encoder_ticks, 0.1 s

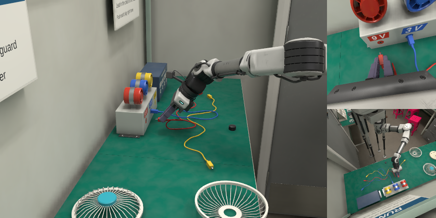R joints -34 106 107 104 119 51 -73, 857 -163 861, 62 -15 -77, -24 -97 0, 12. Torso joints 585. Base. Camera 973 953 1365, -9 -92 -39, -99 10 0
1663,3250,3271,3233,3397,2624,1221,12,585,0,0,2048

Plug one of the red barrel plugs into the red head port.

1684,3239,3283,3200,3396,2608,1238,0,585,0,0,2048
